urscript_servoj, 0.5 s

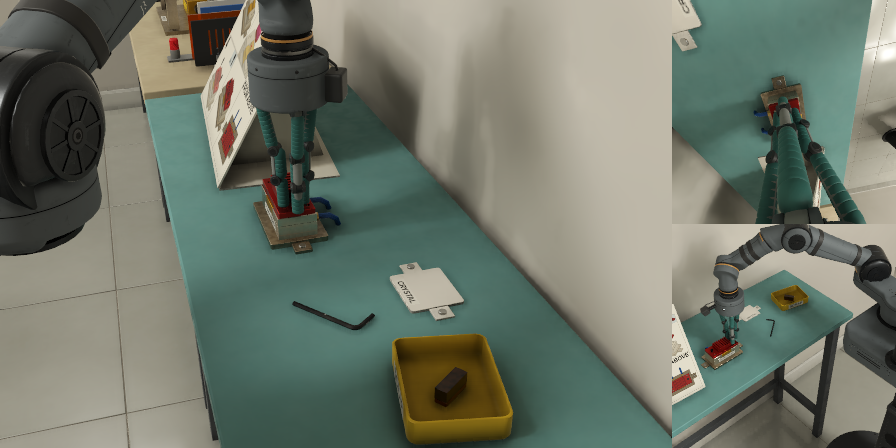R joints 8 -61 58 69 -17 63 96, 492 356 62, -1 0 -100, -86 -50 1, 16. Torso joints 850. Base. Camera 297 -572 550, 23 84 -49, 96 -27 -2
servoj([0.1358, -1.0707, 1.0143, 1.2021, -0.2902, 1.0916, 1.6798])
rq_move(222)
set_torso([0.850])
set_base([0.000, 0.000, 0.0000])

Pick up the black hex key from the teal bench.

servoj([0.1516, -1.0662, 0.9011, 1.2558, -0.3236, 1.1685, 1.4599])
rq_move(200)
set_base([0.000, 0.000, 0.0002])
